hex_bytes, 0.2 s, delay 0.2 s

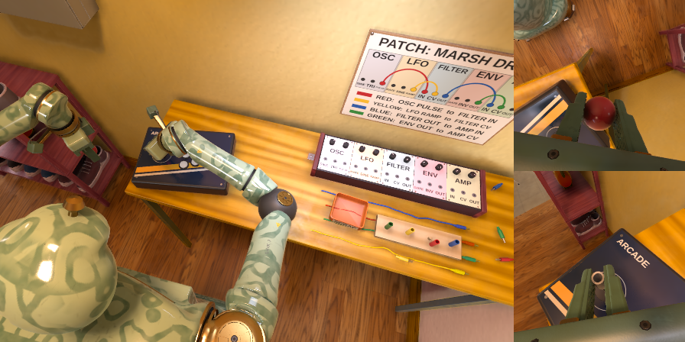R -320 768 496, -59 70 41, 58 1 82, 13. L -481 733 439, 0 100 -1, -62 1 78, 32. Base. Camera 897, -2 89 46, 100 2 0

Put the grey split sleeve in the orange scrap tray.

6C08B668F75E80289EE8B800800800800800800FFE800800800
